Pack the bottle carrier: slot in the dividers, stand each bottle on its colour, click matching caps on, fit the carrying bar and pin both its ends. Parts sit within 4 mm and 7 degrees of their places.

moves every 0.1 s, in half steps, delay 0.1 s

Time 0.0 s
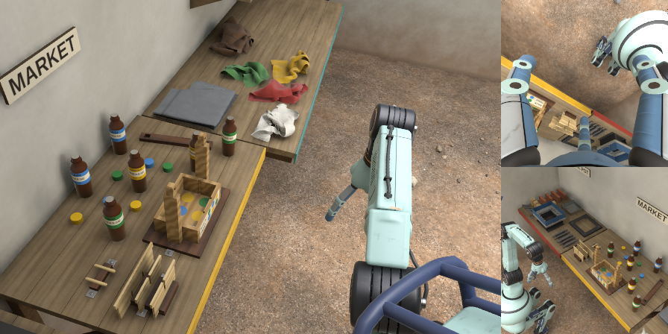C544 R577685409500600501491501400142t500418647i571541647m429541647e560644326

hold
R500498500
R500492500e502492500
R502482500e506482498
R504474500e510470498
R508466500500498502500e512462498
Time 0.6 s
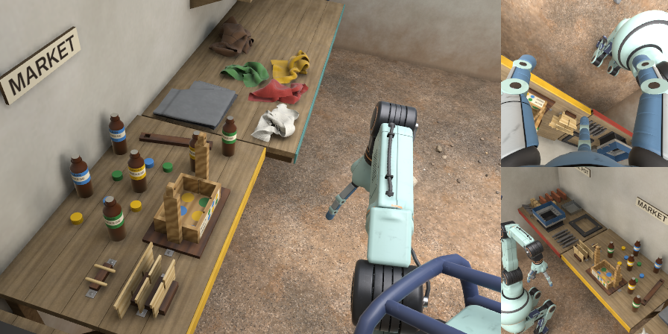C544 R578682409500600501491501400142t500418647i571541647m429541647e562640326

R512456498e514456498
R516446498500500502500e516454500
R516442498e516454502
R512450498500500502500e514454500
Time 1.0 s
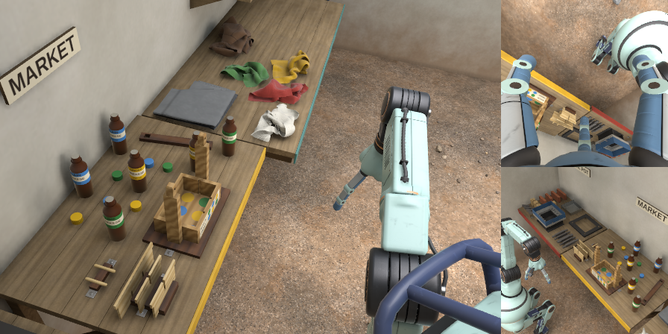C544 R580671408499600501491501400142t500418647i571541647m429541647e565630326

R510456500500500502500e514454498
R510458500500500502500e514454498
R510456500500500502500e512454498
R508456498500500502500e512456498
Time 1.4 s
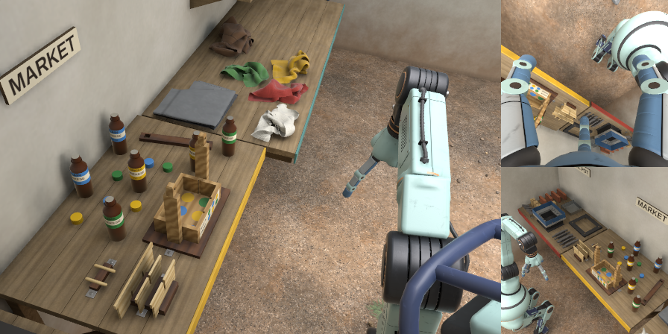C544 R583662408497600501491501400142t500418647i571541647m429541647e567623326

R506460498500500502500e510458498
R504460500500500502500e508458498
R504460500500500502500e508458498
R504458500500500502500e506458498
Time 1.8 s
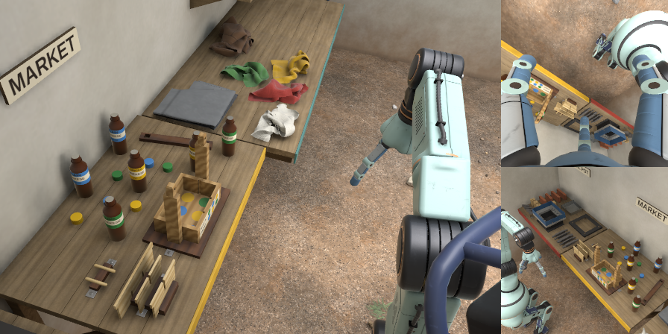C544 R584651408495600501491500400142t500418647i571541647m429541647e570611326

R504460500e506460498
R502464500500500502500e504460498
R500462500e504460498
R500458500500500502500e504460498
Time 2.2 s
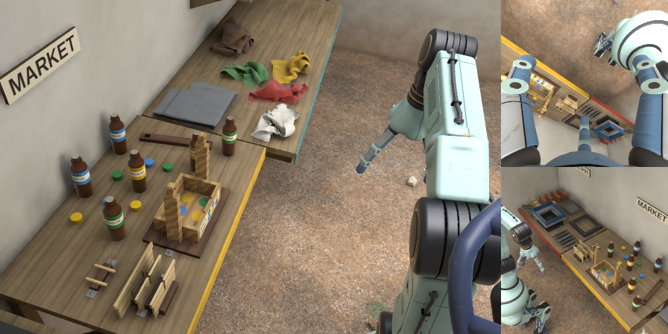C544 R585643408494600501491500400142t500418647i571541647m429541647e571602326

R500460500e502460498
R500462500500500502500e502460498
R500460500e502458498
R498456500500500502500e502456500
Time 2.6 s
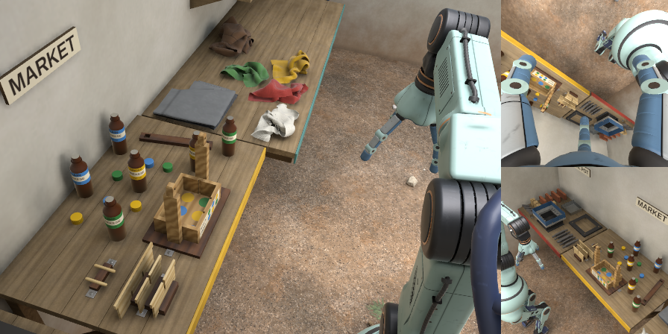C544 R585635408493600501491500400142t500418647i571541647m429541647e572595326

R498452500500500504500e502456500
R498456500502500504500e502456500
R498458500502500504500e502456498
R496456500500500504500e504454500
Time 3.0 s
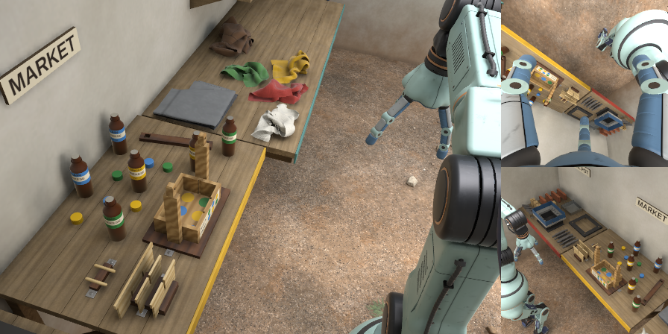C544 R584624408490599502491501400142t500418647i571541647m429541647e572583325

R496452502500500506500e504452502
R496454502500500506500e504452500
R496464500500500506500e504452496
R496474500500500504500e504458494
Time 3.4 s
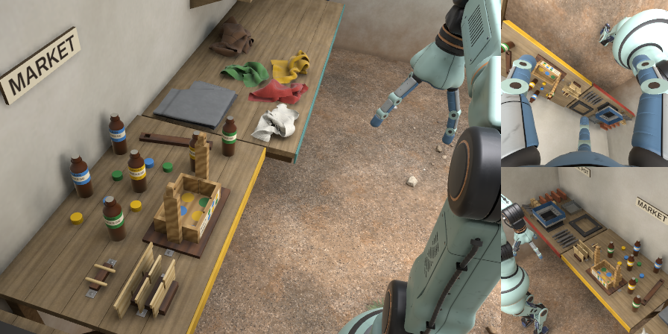C544 R584615408486599502491501400142t500418647i571541647m429541647e573575326

R496484500500500502500e504474496
R498494500
hold
hold
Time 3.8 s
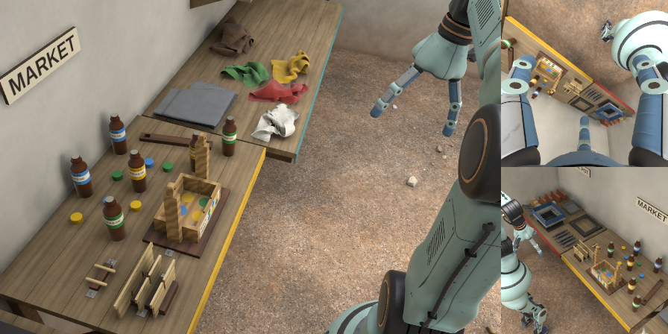C544 R582611408485599502491500400142t500418647i571541647m429541647e574569325

hold
hold
hold
B501499500
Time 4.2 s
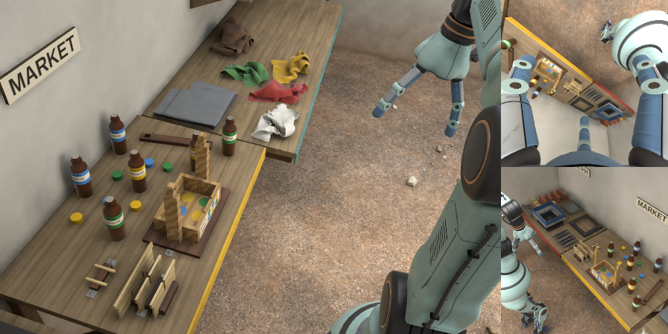C544 R583611408484599502491500400142t500418647i571541647m429541647e574569325

B502496499
B503493498
B505489497
B507486496
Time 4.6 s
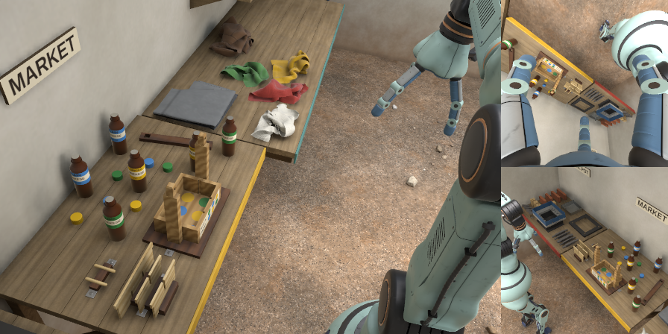C544 R583611410484599502491501400142t500418647i571541647m429541647e573569328

B509483496
B510481495
B511478494
B512475493
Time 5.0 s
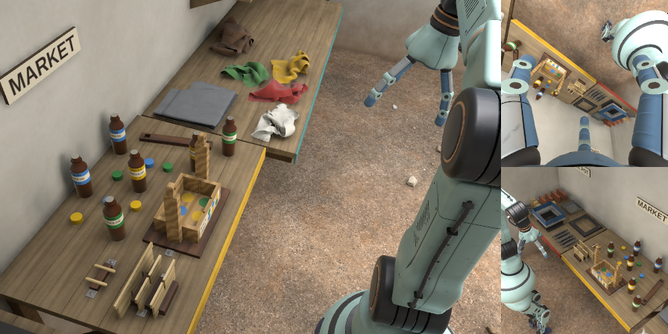C544 R580611418484599502489501401142t500418647i571541647m429541647e569569337

B513473493
B515471493
B516469492
B516466491
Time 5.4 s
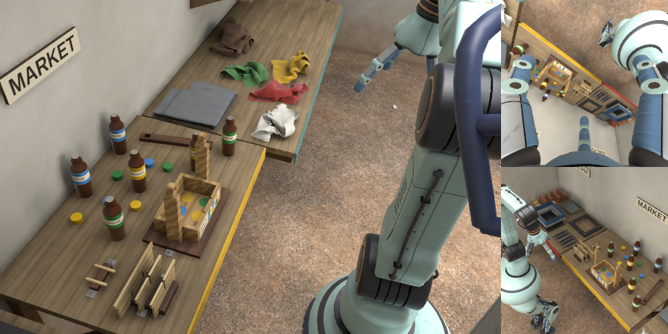C544 R578611431484599503487501401142t500418647i571541647m429541647e564569351

B517465491
B518464490
B518463490
B519462490
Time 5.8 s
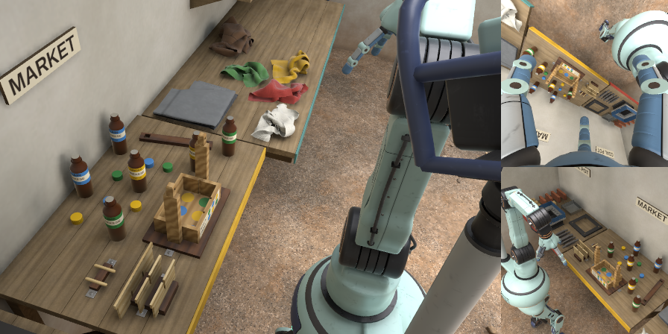C544 R575611448484599503484500401142t500418647i571541647m429541647e559569368

B519461490
B519460490
B519461490
B519461490
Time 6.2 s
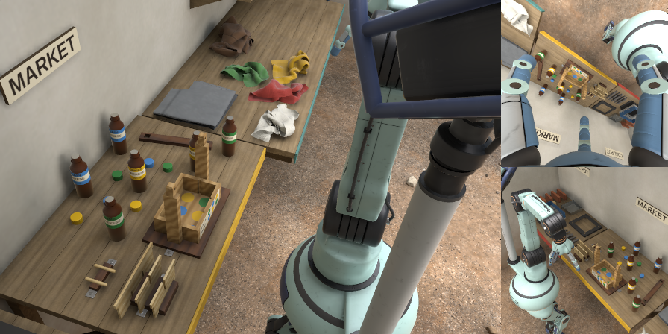C544 R572611463484599503482501402142t500418647i571541647m429541647e555569382

B519462490
B519463490
B518464490
B517465491
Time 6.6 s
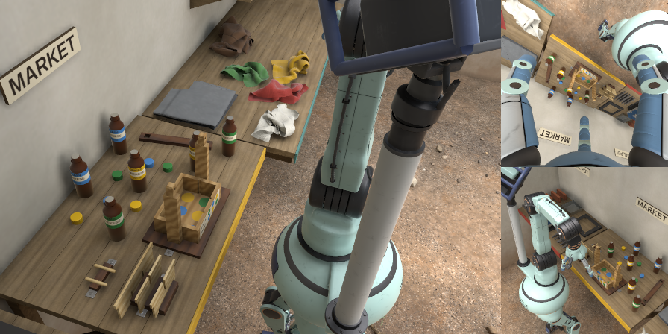C544 R569611484485599504478500402142t500418647i571541647m429541647e549569405

B516467491
B515469492
B514471492
B513473493
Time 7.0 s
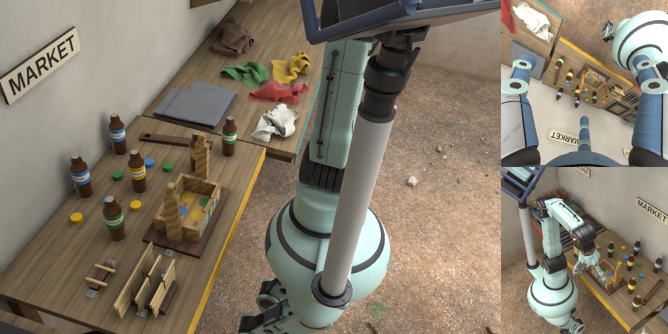C544 R568611497485599504476500403142t500418647i571541647m429541647e546569417

B513475494
B511478494
B509481495
B508484496
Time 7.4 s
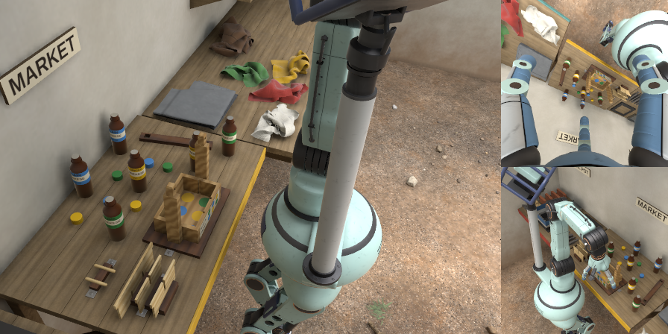C544 R567611510485599504474500404142t500418647i571541647m429541647e543569431

B507487496
B505490497
B504493498
B502496499
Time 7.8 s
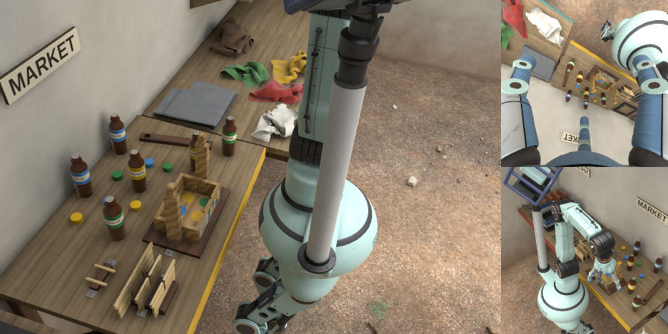C544 R566611516485599505473500404142t500418647i571541647m429541647e542569436

hold
hold
R478508500502488500500t500504500i496498500m504498500
R450520503504472498500t500512500i490494500m510494500
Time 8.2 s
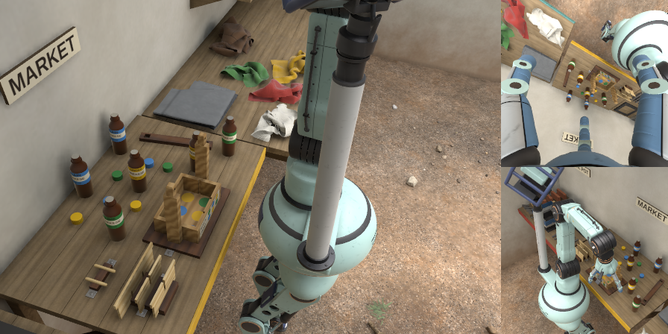C544 R566611516485599505474501404142t500418647i571541647m429541647e542569436

R422528503506456496500i490494500m510494500
R406532501508446496500t500510499i491495499m509495499
R398532499508438496500t500507500i491495500m509495500
R396530497508434496500t500506500i490495500m510495500
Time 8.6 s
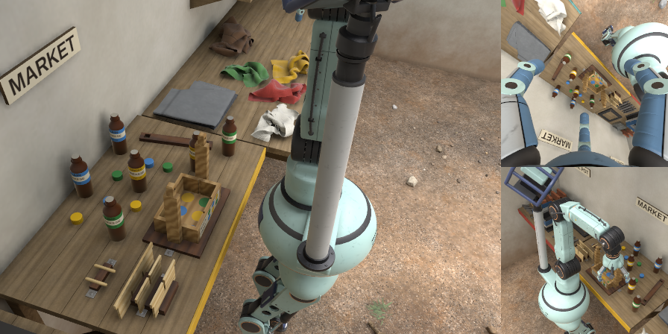C544 R549618517487599504509505401120t500432647i559534647m441534647e543570430

R396528495508434498500t500505500i490494500m510494500
R398524493508434498500t500506500i490494500m510494500
R402526485508432498500t500507500i490494500m510494500
R408530477508432498500t500508500i490494500m510494500
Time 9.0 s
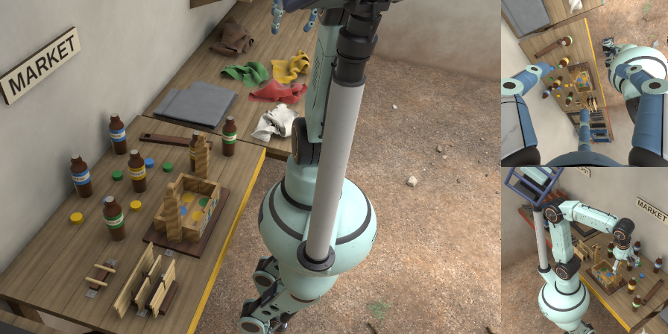C544 R526624516489599503556509418098t500439647i547527647m453527647e548569429

R414536465508432498500t500508500i490494500m510494500
R418540457506434498500t500509500i490494500m510494500
R425546447506434498500t500509500i490494500m510494500
R429552439506434498500t500509500i489494500m511494500
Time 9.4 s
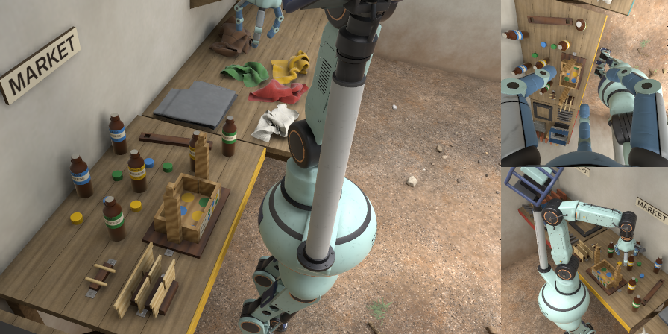C544 R508632508491599503590510457073t500449647i536521647m464521647e553569429

R433554433504432498500t500512500i489494500m511494500
R437554429504434498500t500512500i489494500m511494500
R441556425504438500500t500512500i494496500m506496500
R445558423504438500500t500512500i495497500m505497500
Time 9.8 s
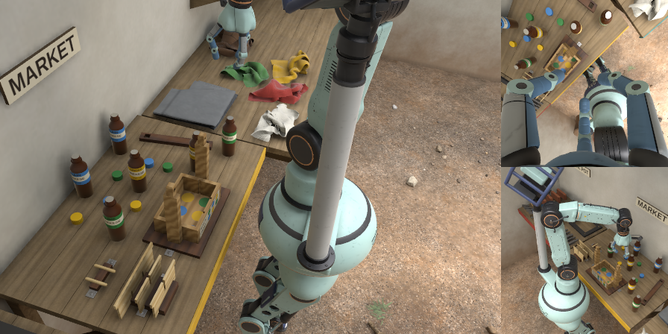C544 R493644494492600503600508506046t500462647i524514647m476514647e558569431

R449558421502440498500t500512500i496498500m504498500
R451558421502440498500t500504499i494497498m506497498
R455558420502440498500t500514494i479488489m521488489
R457558416502440498500t500504499i495497498m505497498
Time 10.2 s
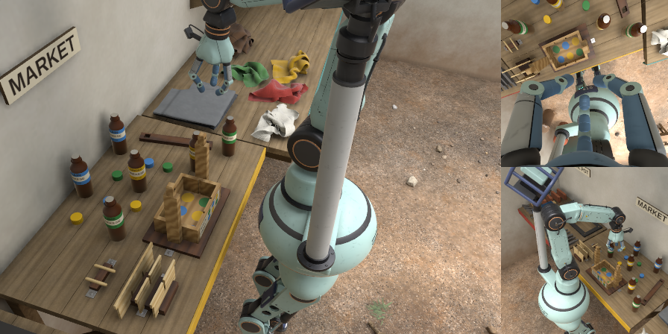C544 R482657477493600503587505550030t500474646i518510646m482511646e558569437

R459556414502440498500t500515495i485491492m515491492
R463556412502440498500t500497503i511506505m489506505
R465556410500440498500t500497503
R469556408500440498500
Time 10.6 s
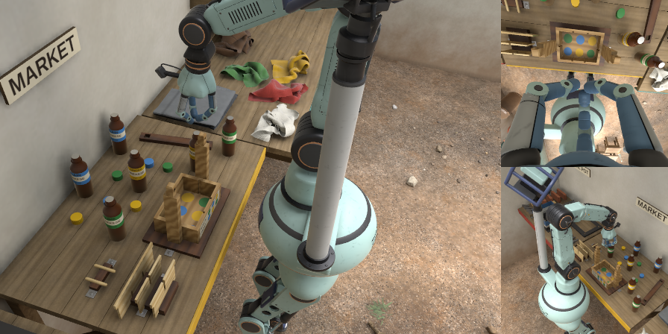C544 R473669458495600503556500583011t500483644i510505643m490505643e551569442

R471552408500440498500
R475552408500440498500
R477552406500442498500
R481552404500442498500
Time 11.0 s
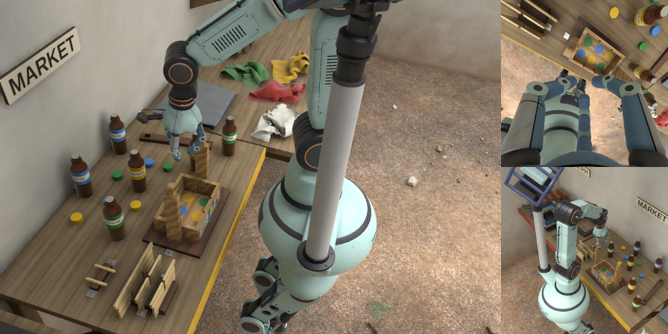C544 R467681437496600502514498599027t500478647i519510646m481510646e538570442

R483550402498442498500
R485550402498442498500
R487552404498442498500
R487558406498440498500
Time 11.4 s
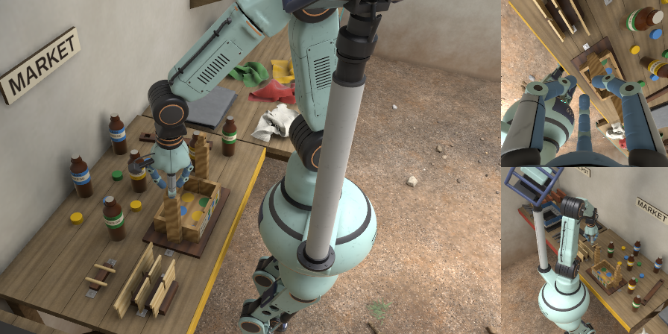C544 R463690419497600502475497597028t500478647i519510646m481511646e528572438

R487564410500440498500
R489570416500438498500
R489580424498438498500
R491586436498440498500
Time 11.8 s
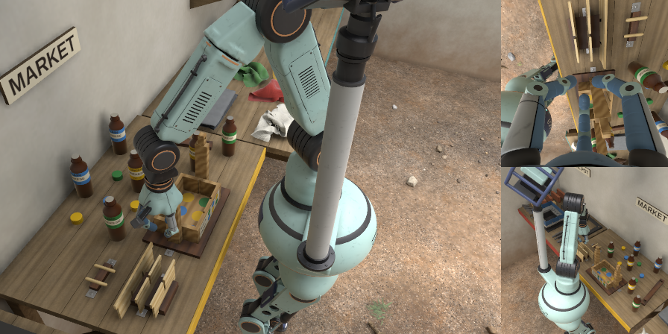C544 R460706397498600501430498572028t500478647i519511646m481511646e509581424

R493592450498440498500
R494592464498446498500
R498578480498458498500
R500556492498472500500
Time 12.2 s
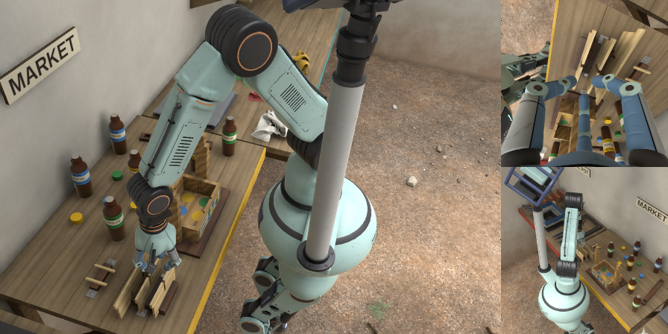C544 R459726387500600501407500537028t500478647i519511646m481511646e496592413

R500528498498486500500
hold
hold
hold
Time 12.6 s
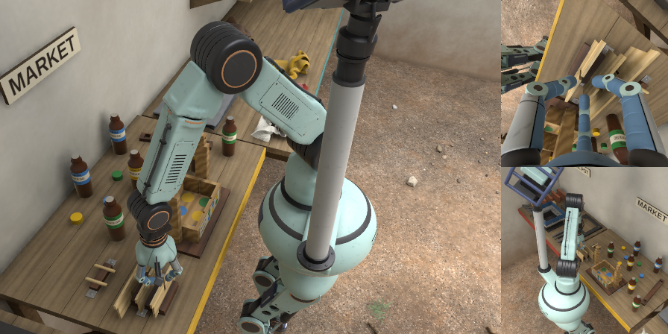C544 R459731386500600500404500528028t500478647i519511646m481511646e494594412

R500512492500502500500
R500524484500504502500
R500536486
R500540494t500506499i496498500m504498500
